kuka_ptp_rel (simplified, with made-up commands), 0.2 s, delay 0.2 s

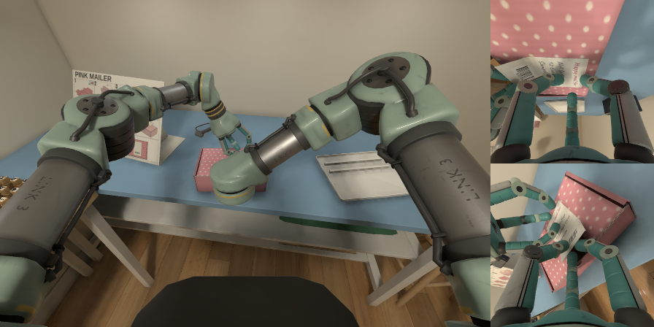R joints 108 2 -123 112 -163 92 98, 564 24 91, 79 0 -62, -62 1 -79, 12, tips 0 -14 146, 12 7 146, -11 7 146. L joints 97 9 -109 44 -74 82 34, 658 17 94, 1 -43 -90, 86 46 -21, 30, tips 0 22 146, 20 -12 146, -20 -12 146. Torso joints 256. Base. Head 0 41. Camera 110 0 519, 75 0 -66, 0 -100 0

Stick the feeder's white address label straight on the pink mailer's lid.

R: PTP_REL {A1 1.55, A2 0.29, A3 0.50, A4 2.93, A5 0.38, A6 1.85, A7 0.26}
R: GRIP(13.5)
L: PTP_REL {A1 -0.03, A2 -0.03, A3 0.00, A4 -0.10, A5 0.01, A6 0.03, A7 -0.07}
L: GRIP(35.7)
L: SET_thumb({thumb_x 0.0, thumb_y 0.9, thumb_z 0.4})
